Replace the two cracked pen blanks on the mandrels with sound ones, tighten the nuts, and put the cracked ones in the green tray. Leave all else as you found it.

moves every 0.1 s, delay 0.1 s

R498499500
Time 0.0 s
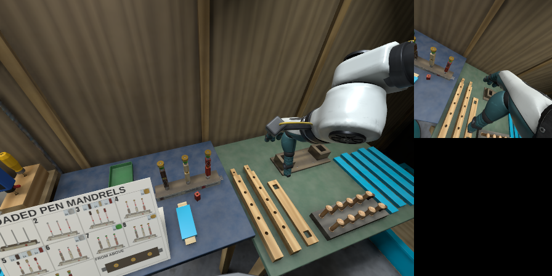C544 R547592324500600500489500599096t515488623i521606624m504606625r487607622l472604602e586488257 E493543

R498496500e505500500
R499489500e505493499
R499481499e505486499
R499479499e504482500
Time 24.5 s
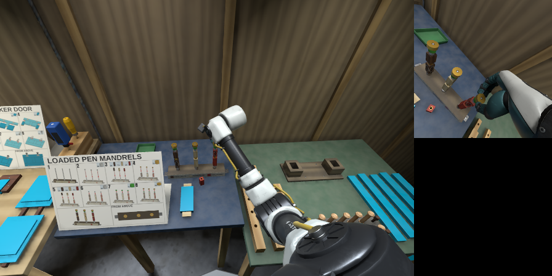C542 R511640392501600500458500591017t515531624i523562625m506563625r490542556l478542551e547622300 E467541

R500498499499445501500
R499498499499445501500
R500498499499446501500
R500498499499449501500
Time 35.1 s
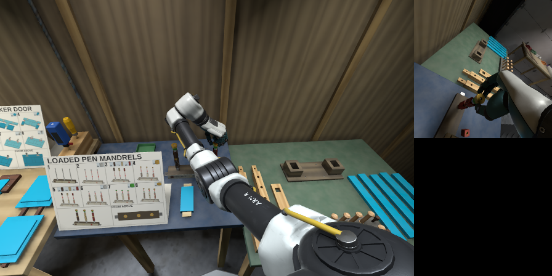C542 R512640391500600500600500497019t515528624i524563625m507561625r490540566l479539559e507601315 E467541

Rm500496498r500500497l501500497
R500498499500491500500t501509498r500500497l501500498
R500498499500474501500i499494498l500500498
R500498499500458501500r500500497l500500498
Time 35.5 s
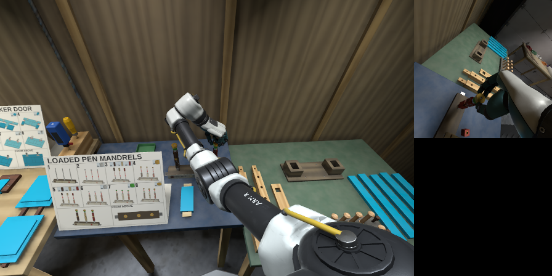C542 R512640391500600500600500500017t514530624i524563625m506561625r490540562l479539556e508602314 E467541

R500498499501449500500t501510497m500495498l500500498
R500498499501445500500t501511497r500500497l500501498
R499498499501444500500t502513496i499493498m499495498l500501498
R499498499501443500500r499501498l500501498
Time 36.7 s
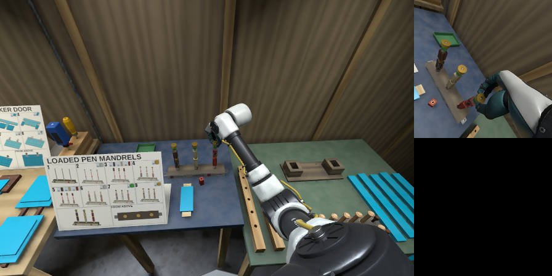C542 R511640392501600500434500575016t514531624i523563625m505561624r490543556l478541551e555616305 E467541

R499498498500446500500
R499498498500447500500
R499498498500451501500
R499498498500456501500
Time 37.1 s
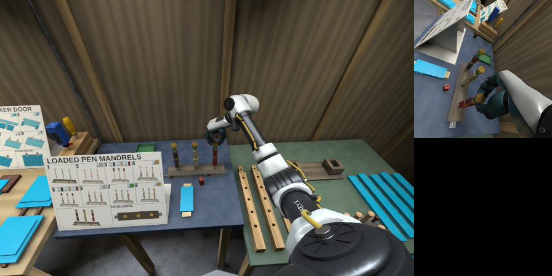C542 R511640392501600500402501520016t514531624i523563625m505561624r490543556l478541551e552608314 E467541

R499498498500463500500
R499498497500475500500
hold
hold
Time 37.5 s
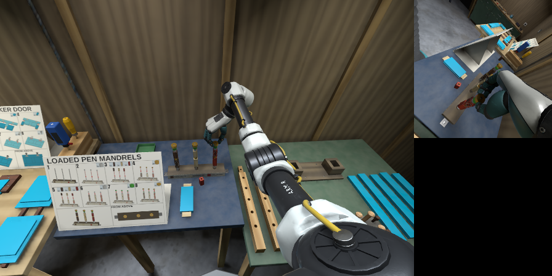C542 R511640392499600500405499470016t515530624i523562625m505561624r490543556l478541551e539596323 E467541

hold
R500498497500506499500t500507498i500496499m500498499
R500498498500514499500t501500500i500499500m500499500
R500498498500527499500t500498500i500502500m500502500
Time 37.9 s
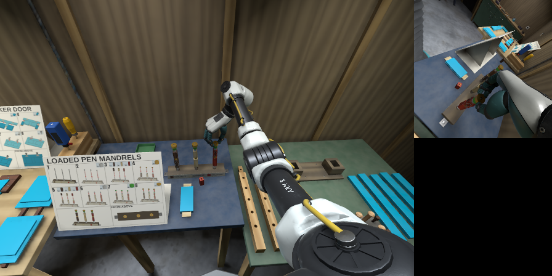C542 R511640391499600500405499470017t514530624i523562625m505561624r490543556l478541551e539596323 E467541

R501498498500538500500t501497500i500505500m500504500
R500499497500547500500t501497500i500505500m500504500
R500499498501552500500i500503500
R499499498501554500500
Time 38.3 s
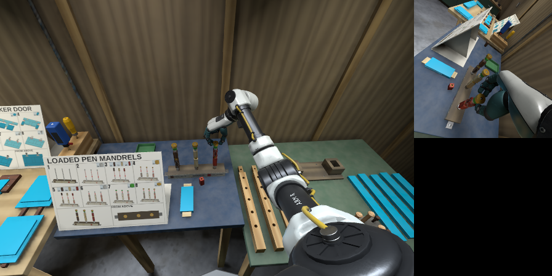C542 R511640391500600499403500525025t515526625i524567625m505565625r490543556l478541551e554610311 E467541

R499498498500555501500m500502500r500499502l500499502
R498498499500555501500i500501500r500498506l500499503
R499498499500555500500m501502500r500499504l501497504
R499499499500555499500r500497504l501499505
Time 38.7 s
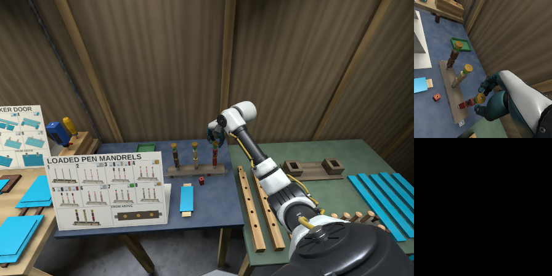C542 R511640392499600500439500579027t515525625i524568625m505567625r490542558l478541553e554618303 E467541

R499499499500556499500r500498504
R499499499500556499500l500500503
R499498499500555499500r500500502
R499498499499555499500r500500502l500500502
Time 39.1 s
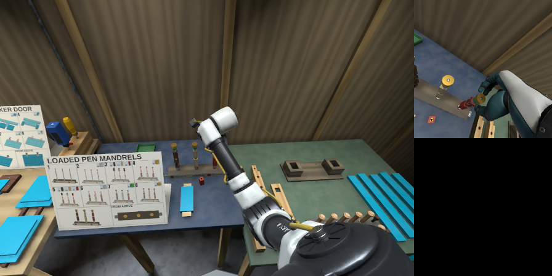C542 R512640392499600500509500600028t515525625i524568625m506568625r490539564l479539558e537624299 E467541

R499498499499556499500
R499499498499555499500r500501501
R499498498499555499500
R500498498499554499500
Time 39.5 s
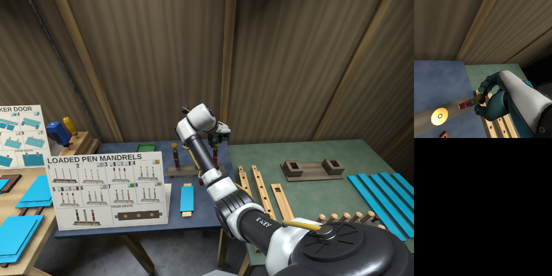C542 R512640392498600501580501559028t515525625i524568625m506568625r490540566l479539560e515616305 E467541

R500497498499553499500
R500497498499542499500
R500496498500523499500
hold
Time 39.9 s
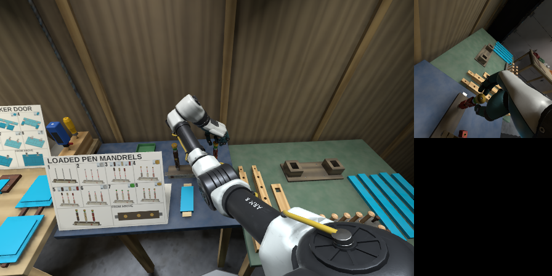C542 R512640392499600500600501504028t515525625i524568625m506568625r490540566l479539560e509603314 E467541

R500498498500501500500
hold
hold
Rt500506500i500496500m500496501
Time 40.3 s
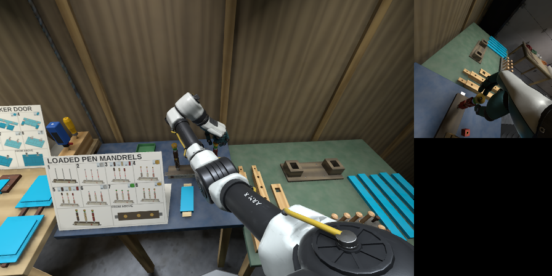C542 R512640392500600500600500497028t515525625i524568625m506568625r490540566l479539560e508601315 E467541

hold
R500498498t500506500i500495500m500495500
Rt501500500i500495500m500494500
Ri500495500m500499499
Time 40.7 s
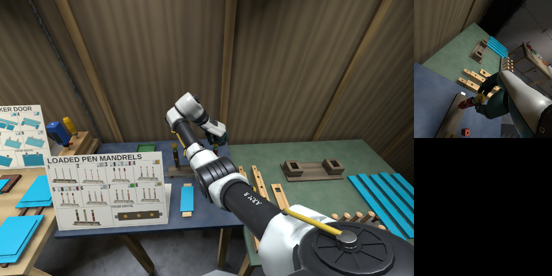C542 R512640392500600500600500497020t515529625i524564625m507564626r490540566l479539560e508601315 E467541

Rt500505499i500499500m500498499
Rt500512497i499499499m500497498r500500499l500500498
Rt501516495i499497498m499495498r500500497l501500497
R500498498500498500500t501512496
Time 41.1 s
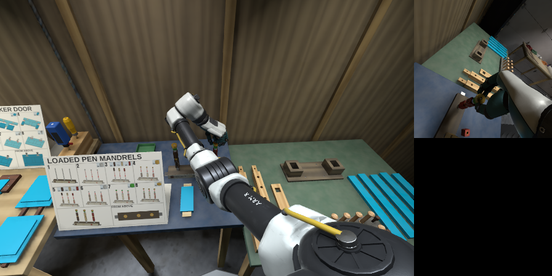C542 R512640392500600500600500497018t515530625i524563625m507563625r490540565l478539559e508601315 E467541

R500498498500483500500t500511497r500500497l501501497
R500498499500465500500i499495499r500500497
R500498498500453500500l500500498
R501498498501447500500t500512497m500494498r500500497l500500498
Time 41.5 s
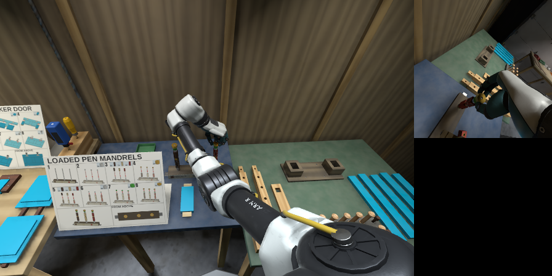C542 R512640391500600500598501519017t516531624i524563625m506563625r490540561l479540556e510607311 E467541

R501498498501444500500t500513496i499494498l500500498
R500498499501443500500t500515496m500493498r500501497l500501498
R500498499500443500500t499515496l500501498
R500498499501443500500
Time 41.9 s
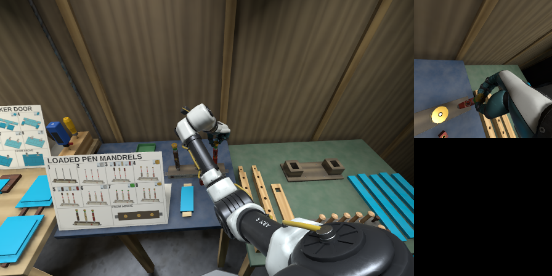C542 R512640392500600500559500580017t516531624i523562625m506563625r491540558l479540553e522621301 E467541

R500498499501444500500r499501499l500501499
R500498499500443500500
R500498499500443501500
R500498499500443501500t498514495r500501499l500500499
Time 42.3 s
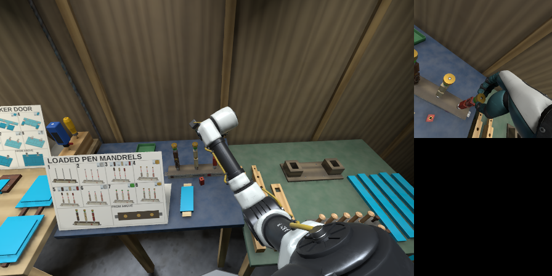C542 R512640392501600500486500599017t516531625i523563625m506563626r490542557l478542552e542623300 E467541

R500498499500444501500
R499498499499445501500
R499498499499446501500
R499498499499446501500
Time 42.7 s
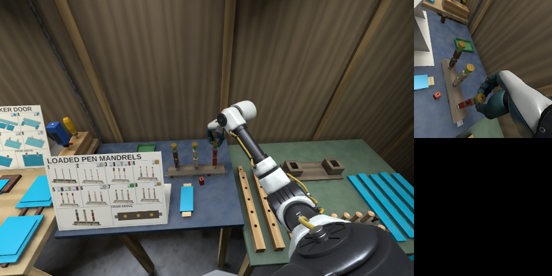C542 R511640392501600500421501561017t515531624i523562625m506563626r490542556l478542551e556615306 E467541

R500498499500448501500
R499498499500453501500
R499498499500458500500
R499498499500469500500
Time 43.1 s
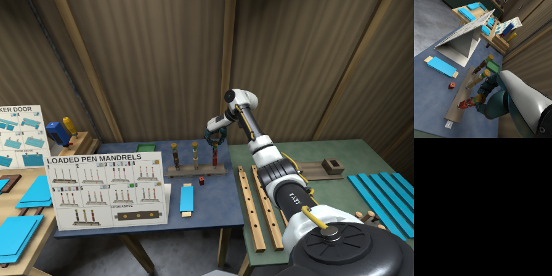C542 R511640392500600500400500497017t515531624i523562625m506563626r490542556l478542551e547603318 E467541

R499498498500483500500
R499498498
hold
hold
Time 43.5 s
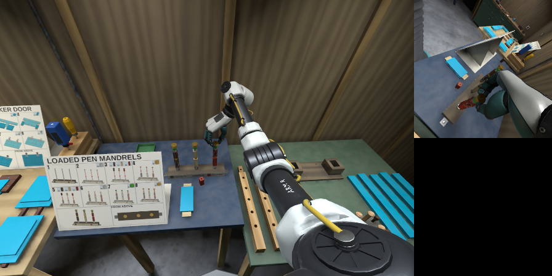C542 R512640392499600500405499468017t515531624i523562625m506563626r490542556l478542551e539596324 E467541

R499498498500506499500t499507498i500497499m500496498
R499498498500514500500t501500500i500500501m500499500
R500498499500527500500t500498500i500502500m500502500
R500498498500538500500t500497500i500505500m500505500
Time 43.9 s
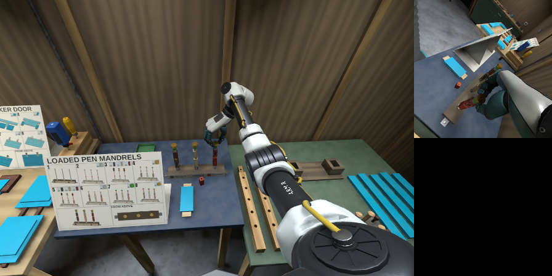C542 R511640392500600500403500476018t514529624i524562625m506563625r490542556l478542551e541598322 E467541

R500498498500547500500t500497500
R500498497500551500500
R499498498500554501500m500502500r500500503l500498504
R498499498500555501500i500501500r500499504l500499503
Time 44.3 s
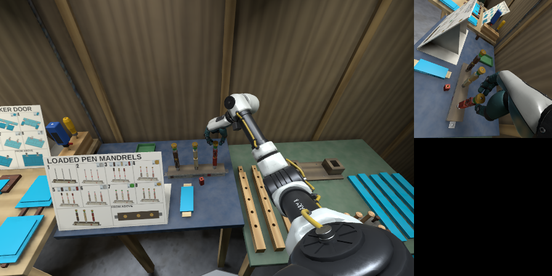C542 R512640392501600500409501542026t514526624i524567625m506568625r490542556l478542551e556613308 E467541

R498499499500555501500r500498507l501498506
R499499499500555500500m501500500r500500504l501500503
R499499499500555500500r500500503l500500503
R499499499499556500500r500500502l500500502
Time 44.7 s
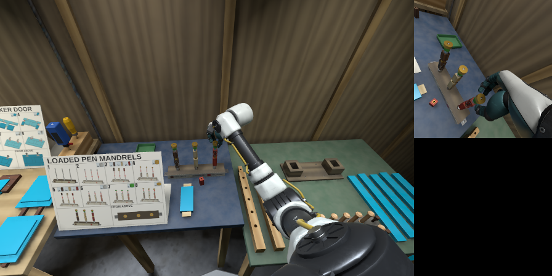C542 R511640392499600500454500589027t514526624i524568625m506569625r490541562l478540556e551620302 E467541

R499499499499556499500r500500502
R499499499499556499500r500500502
R499499498499555499500l501500501
R499499499499555499500r500499501
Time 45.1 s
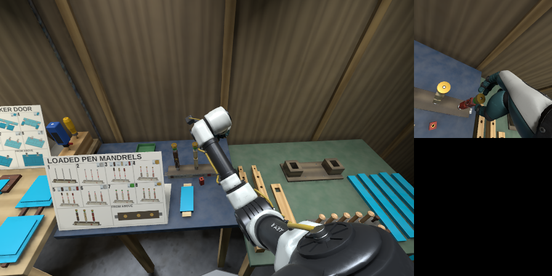C542 R512640392498600500536500593028t514526624i524568625m507569625r490541565l478539558e527623300 E467541

R499498499499555499500r500499501
R499498498498555499500
R499498498498555499500
R499498498499552499500
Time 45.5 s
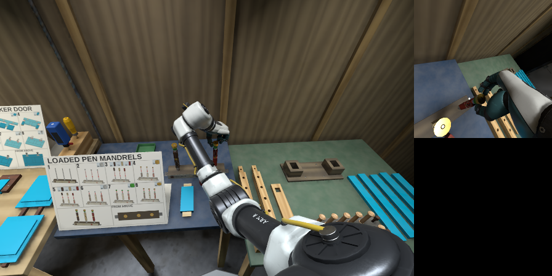C542 R512640392498600501586501552028t514526624i524568625m507568625r490540566l479539559e515616306 E467541

R500497498499543499500
R500497497499524499500
hold
hold
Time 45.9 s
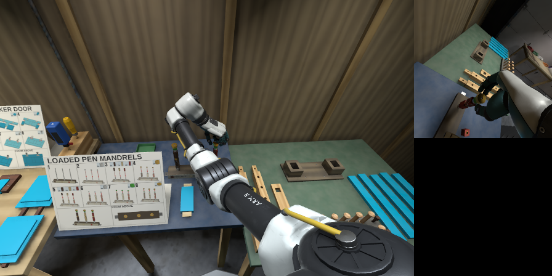C542 R512640392500600500600500498028t514526624i524568625m507568625r490540566l479539559e508601315 E467541

hold
R500498498t501505500i500496500m500495500
hold
Rt500505500i500496500m500494500
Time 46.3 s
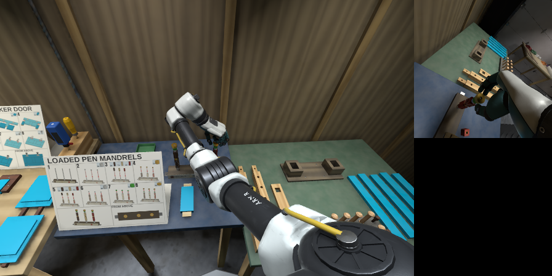C542 R512640391500600500600500497025t515527624i524567625m507567626r490540566l479539559e507601315 E467541

Rt500499500i500496500m500494500
Ri500501500m500494500
Rt501505499i500499500m500498499
Rt501512497i499497499m499498498r500500497l500500498
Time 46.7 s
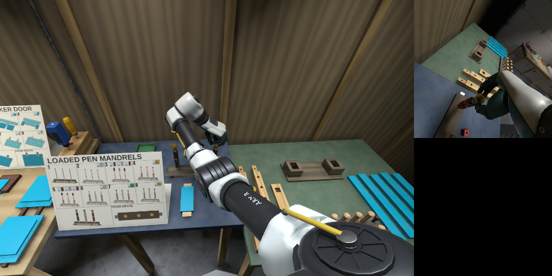C542 R512640391500600499600500497020t515528625i524564625m507561626r490540566l479539559e508601315 E467541

Rt501511498
R500498499501498500500t500507498r500500497l500500497
R500498499501483500500t501508498m500497498r500500497
R500498499501466500500t501509498i500495499m500496498r500500497l501501498
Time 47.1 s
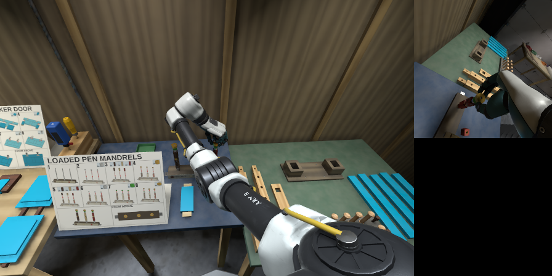C542 R512640391500600500600500498017t515531624i523564625m506562625r490540563l479540557e508601315 E467541

R500498499500452500500r500500497l501501498
R500498499500446500500t501510497i499494498m500495498r500500497l500501498
R500498499500444500500t501511497l500500498
R500498499501444500500t501513496i499494498m500494498r500501497l500500498
